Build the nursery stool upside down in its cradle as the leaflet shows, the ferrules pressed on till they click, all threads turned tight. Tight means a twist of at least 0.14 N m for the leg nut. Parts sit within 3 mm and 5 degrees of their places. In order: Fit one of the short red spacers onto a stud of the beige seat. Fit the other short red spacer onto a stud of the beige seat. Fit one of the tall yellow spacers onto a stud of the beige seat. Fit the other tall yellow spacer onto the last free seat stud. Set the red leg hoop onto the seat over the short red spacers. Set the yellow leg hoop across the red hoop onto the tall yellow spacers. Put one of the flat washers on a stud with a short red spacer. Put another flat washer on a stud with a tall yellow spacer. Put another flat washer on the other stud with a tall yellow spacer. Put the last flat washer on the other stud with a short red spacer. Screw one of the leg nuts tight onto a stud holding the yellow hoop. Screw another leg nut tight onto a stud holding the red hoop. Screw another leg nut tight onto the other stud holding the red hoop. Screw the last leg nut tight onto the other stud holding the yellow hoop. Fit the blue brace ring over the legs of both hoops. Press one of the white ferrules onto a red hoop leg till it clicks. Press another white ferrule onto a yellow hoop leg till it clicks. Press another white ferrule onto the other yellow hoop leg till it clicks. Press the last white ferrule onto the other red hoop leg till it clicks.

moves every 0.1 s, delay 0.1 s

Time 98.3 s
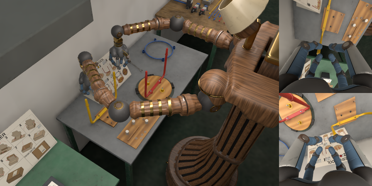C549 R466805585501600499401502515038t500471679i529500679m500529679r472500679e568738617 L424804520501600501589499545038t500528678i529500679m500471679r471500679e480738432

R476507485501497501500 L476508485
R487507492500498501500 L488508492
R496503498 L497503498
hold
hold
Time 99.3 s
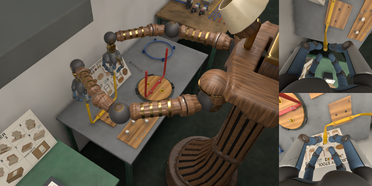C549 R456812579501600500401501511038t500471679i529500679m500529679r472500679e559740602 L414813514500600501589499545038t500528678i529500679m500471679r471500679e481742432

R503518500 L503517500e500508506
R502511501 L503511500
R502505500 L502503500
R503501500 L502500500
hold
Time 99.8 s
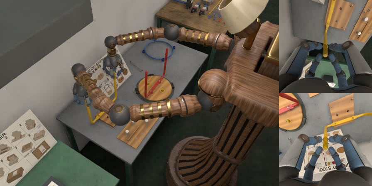C549 R457820579501600500401501511038t500471679i529500679m500529679r472500679e559745602 L415820514500600500589500545038t500528678i529500679m500471679r471500679e481746432

hold
Rt500503500i496500500m500497500r503500500 Lt500498500i497500500m500503500r503500500
Rt500506500i494500500m500495500r505500500 Lt500496500i494500500m500505500r505500500
Ri494500500m500495500r505500500 Lm500505500r505500500
Rt500506500i494500500m500495500r505500500 Lt500496501i494500500m500505500r505500500
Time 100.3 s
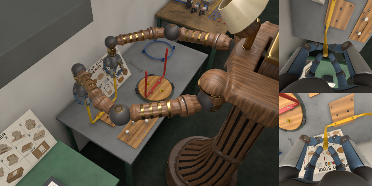C549 R457820579501600500401501511031t500476679i525500679m500526679r475500679e559745602 L415820514500600501589500545032t500526678i525500679m500474679r474500679e481746432

Rt500506500i494500500m500495500r505500500 Lt500496501i494500500m500505500r505500500
Rt500506500i494500500m500495500r505500500 Lt500495500i494500500m500505500r505500500
Rt500506500i493500500m500494500r506500500 Lt500494500i494500500m500506500r505500500
Rt500506499i493500499m500494499r506500499 Lt500494500i494500500m500506500r506500500
Ri498500499m500494500r506500500 Lt500495500i493500499m500506500r506500500
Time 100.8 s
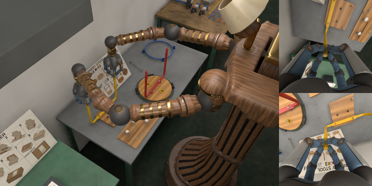C549 R457820579501600500401501511015t500484680i517500680m500519680r482500679e559745602 L415820514500600501589500545017t500518679i517500680m500481679r481500679e481746432

Rt500502499i496500498m500497499r502500499 Lt500496500i498500499m500506500r503500500
Rt500508496i487500493m500489494r510500494 Lt500494496i490500494m500509494r509500494
Rt500513492i479500488m500482488r517500489 Lt500488492i481500488m500518488r518500488
R501498500m500482489 Lt500483489i474500483m500524483r524500484
R502492500i481500489 L502492500i476500485
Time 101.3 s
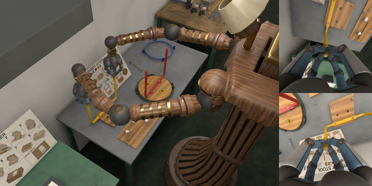C549 R457820579501600500401501511012t500486679i515500679m500517679r484500679e559745602 L414820514500600501589499545011t500515679i515500679m500485679r484500679e481746432

R502485500t500511494 L502485500m500523485
R503482500r516501491e496489495 L502481500t500485491
R504481500 L503480501r523500486
R509478502500502500500t500512493i480500489m500481489r517501490 L505478505500501500500
R517478505500503500500t500514492i478500487m500479487r519501488 L510478510500503500500
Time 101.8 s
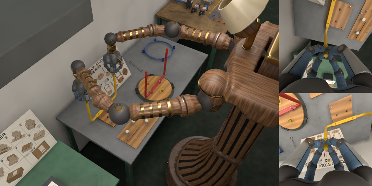C549 R457812579500600500401500511012t500486679i515500679m500517679r484500679e560741603 L415812514500600501589500545011t500515678i514500679m500485679r484500678e481743431

R529483509500506500500t500515491i476500485m500477486r521501487 L517482518500506500500e498490512
R540488512500508500500t500515491m499475484r523502485 L523487525499508500500
R546492514499509500500i478502486m497475484r524504484e530501538 L526491528499509500500
R547495513499510499500i479502486r524505485e530500534 L526495529500510500500
R546497511500510499500 L525497529500510500500
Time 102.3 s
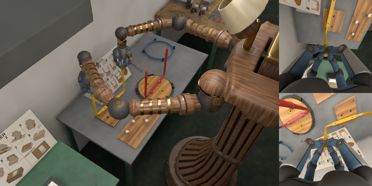C549 R476806585499600500403499525010t500488678i512499679m502518679r484497679e572739621 L425806527500600500595500532011t500515679i514501679m501485678r484500678e480739436

R546497509499511499500 L525498530500511500500
R547498509499512499500 L525498533500512499500i476498485m498522486r523501486
R547498508499513499500t500513492i479502487m496475484r524506485e530504524 L524497535500513499500e501501530
R547498505499515498500e530503521 L523496537501514500500e500497532
R546497503499516498500e530504519 L523496538501515500500e501498533
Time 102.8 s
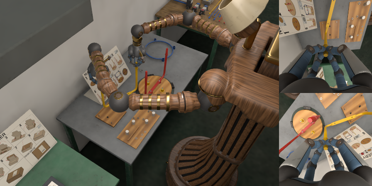C549 R501805590499600500411499546010t500488678i512499678m502518679r484498679e592741638 L438805545501600500600499509011t500515679i514501679m501485678r484500678e480739447

R543497501500516499500m495474484r524507485 L522496538500516500500e503499537
R540497499500516499500 L521497538500516500500e504498539
R537497497499516499500 L520496537501516500500
R534497496499516499500 L520497536501516501500
R533497495499516499500i480502487m494474483 L521497537500516501500
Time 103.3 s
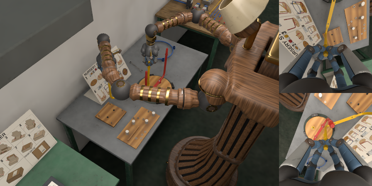C549 R523804590499600500430499571010t500488678i512499678m501518679r484498679e608742648 L449804566501600500598499478011t500515679i514501679m501485678r484500678e481737464

R532498494500516499500 L523497537500515500500e510499539
R532498495500516499500 L525497537501515500500t500484490r523502485e510497539
R531497495499515499500t500512493i480502488m493473483r524508485e517502506 L527497537501516501500e512498538
R529497495499515499500e517500506 L528497536501515501500e514501538
R528497495500515499500 L529496535501514500500e515500536
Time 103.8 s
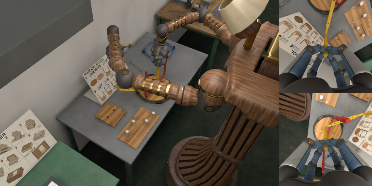C549 R541802587499600500458500591010t500489678i512500679m501518679r484498679e621744653 L464803590500600500585500447011t500515678i514501679m501485678r484500678e487736487

R527500495500514499500 L531499533500514500500e516501536
R526499495500513499500t500511493i481502488m493473482r525508484 L531498532500514501500e517498534
R525498496499513499500 L532498531501513500500e518501534
R524497496499513499500 L532496531501513500500e519499532
R524499496500513499500 L534499529501513500500e520500533
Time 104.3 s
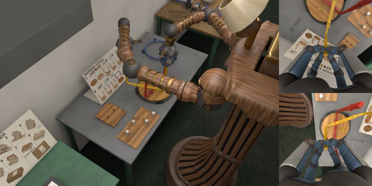C549 R554802586500600499481500598010t500489678i512500679m501518679r484499679e629745655 L480802607501600500570499428011t500515679i514501679m501485678r484500678e494735501

R523500496500512499500 L535500529501512500500m497522486r523503486e521502533
R521498497500512500500t500510494i482502489m492472482r525509484 L533497528501512501500
R520500497500512499500 L533499526501512501500
R517501498500510499500 L528500522501510500500
R513503497500507499500 L522503516500507500500
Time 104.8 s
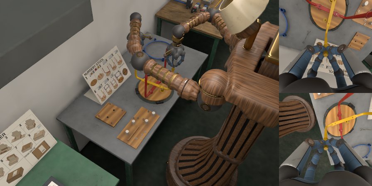C549 R566803585500600500504500600011t500489678i512500679m501519679r484499679e638747657 L499803623500600500550500414011t500515679i514501679m501485678r484500678e505735517

R508506497500505500500 L513505509500504500500
R504507497m491472481r525510483 L507507504501502500500
R502505498500501499500t500509495
Li477497486m497521487
Ri483502490m491471481
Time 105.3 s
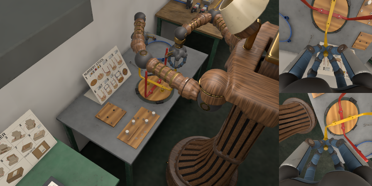C549 R569806585500600500512500599011t500489678i512500679m501519679r484499679e641749658 L504806628501600500545499411011t500516679i514501679m501485678r484500678e510737523

hold
L500499498
R501502497 L501502499500500500500
R501505496500501500500 L501505499500501500500
R501506496 L501506499
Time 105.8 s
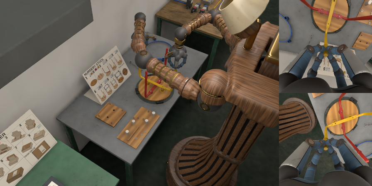C549 R569807585500600500512500599011t500489678i512500679m501519679r484499679e641749658 L505807628501600499544499410011t500516679i514501679m501485678r484500678e510738523

R501507497 L500507498
R501507498 L499507498
R500507498 L498506498
R500507498 L498506497
R501507498 L499506497
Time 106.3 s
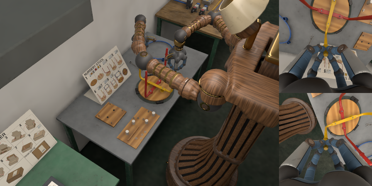C549 R569811585500600500513500599011t500489678i512500679m501519679r484499679e642752657 L505811628501600499543499410011t500516679i514501679m501485678r484500678e511740524

Rt500508495i484503490r526510483
L499502498r523504486
R500502498
hold
Rt500506497i488502493m493477486r520507488 Lt500487493i482497490m497516491r517503490
Rt500502499i496501498m497492496r507503496 Lt500496498i494499497m499506497r506501497
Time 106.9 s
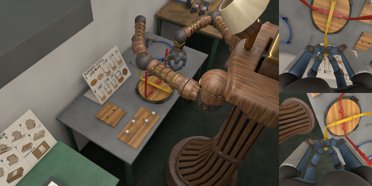C549 R569812585500600500513500599011t500488678i513500679m501519679r484499679e642753657 L505812628501600500543499410011t500516679i514501679m501485678r484500678e511741524

Rt500499500i501500500m500501500r499500500 L499502497t500501500i501500500m500499500r499500500
Rt500499500i501500500r499500500 Lt500501500i501500500m500499500r499500500
Rt500498499i501500499m500501499r498500500 Lt500502500i502500500m500498500r499500500
R500501498t500497500i501500499m500501499r497500500 Lt500502499i502500499m500498499r498500499
Rt500493500i506500499m499504499r494500500 Lt500505499i507500499m500494499r495500499
Rt500487501i514500499m499511499r489501500 Lt500510500i512499500m500489500r488500500
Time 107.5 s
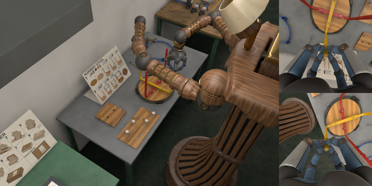C549 R569813584500600500513500599018t500485677i516500679m501522679r481499678e642754657 L505813628501600500544499410017t500519678i517501679m501482678r481500678e511742524

Rt500488501i514500500m499510500 Lr491500501
Ri508500501m499505500 Lm499493501
Rm499499500
hold
R500498498t500499500m500498500 L500497498
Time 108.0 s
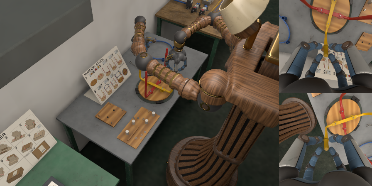C549 R569813584500600500512500599039t500472679i529500679m500530678r471500678e642754657 L505813628501600500544499410037t500528679i529500679m500471679r472500679e511742523

R501491498 L500491498
R501482499 L501482498
R500472499e499476504 L501472498
R500467498e497457504 L501465498
R500468498e500460504 L501467498
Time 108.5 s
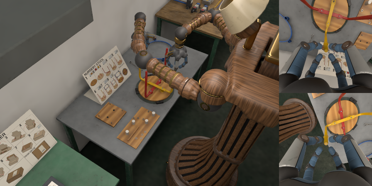C549 R569804585500600500513500599038t500471679i529500679m500529678r471500678e641748658 L505804628501600500544500410038t500528679i529500679m500471679r472500679e510738523

R500474498500500500500 L501474498e506485506
R500485498 L500485499
L500494499
hold
hold
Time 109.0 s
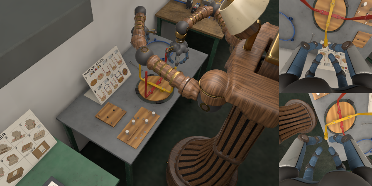C549 R569795584500600500513500599038t500471679i529500679m500529678r471500678e641736658 L505795628501600500544499410038t500528679i529500679m500471679r472500679e511732524

hold
hold
L500499497
R500499497 L500500496
L500500496
R500500497 L500499497
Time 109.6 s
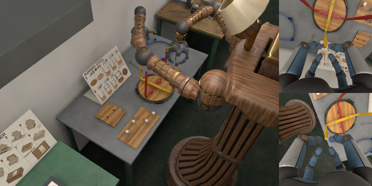C549 R569795584500600500513500599038t500471679i529500679m500529678r471500678e640736658 L505795628501600500544499410038t500528679i529500679m500471679r472500679e510732523

hold
R500499498
hold
B500496500
B500491500
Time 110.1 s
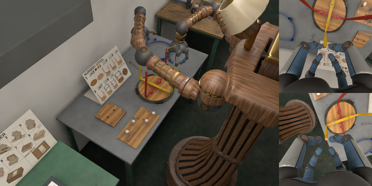C549 R569795584500600500513500599038t500471679i529500679m500529678r471500678e640736659 L505795628501600500544499410038t500528679i529500679m500471679r472500679e511732524

B500485500
B500480499
B500474500
B500469500
B500464500
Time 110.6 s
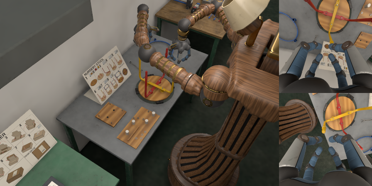C549 R575795593500600500513500599038t500471679i529500679m500529678r471500678e645736666 L510795637501600500544499410038t500528679i529500679m500471679r472500679e515732531

B500459500
B500455500
B500452499
B500449499
B500446500
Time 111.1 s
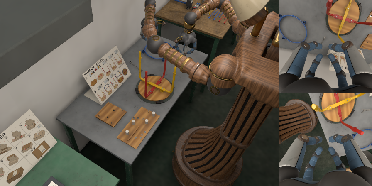C549 R588795614500600500513500599038t500471679i529500679m500529678r471500678e658736686 L524795658501600500544499410038t500528679i529500679m500471679r472500679e528732551

B500444500
B500443499
B500442499
B500441500
B500441500
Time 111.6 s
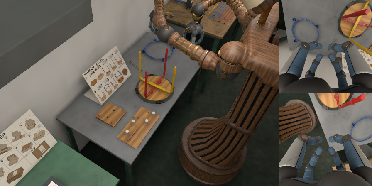C549 R606795640500600500513500599038t500471679i529500679m500529678r471500678e675736712 L541795685501600500544499410038t500528679i529500679m500471679r472500679e545732577

B499442499
B499444499
B500446500
B500448500
B500451499
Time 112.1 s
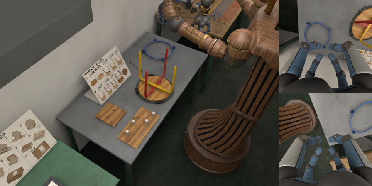C549 R623795667500600500513500599038t500471679i529500679m500529678r471500678e692736739 L559795711501600500544499410038t500528679i529500679m500471679r472500679e562732604

B500455499
B500459500
B500464500
B500469500
B500474500
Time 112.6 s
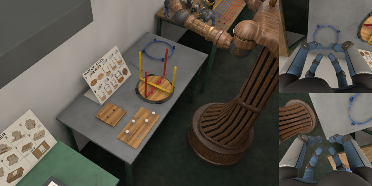C549 R636795686500600500513500599038t500471679i529500679m500529678r471500678e706736759 L572795731501600499543499410038t500528679i529500679m500471679r472500679e575732624

B500478500
B500484499
B500490500
hold
hold
